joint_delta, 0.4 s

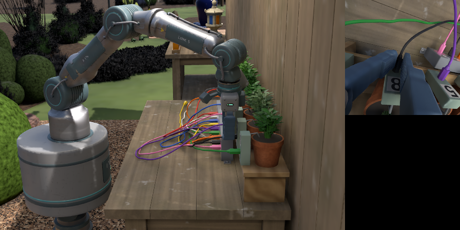R joints 36 43 63 6 76 -33, 591 -366 138, 2 12 -99, 6 99 12, 12. Torso joints 106. Base. Camera 424 -1588 610, 0 95 -31, 100 -1 -3

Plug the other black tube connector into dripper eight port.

R502500498499504499515 B500500500
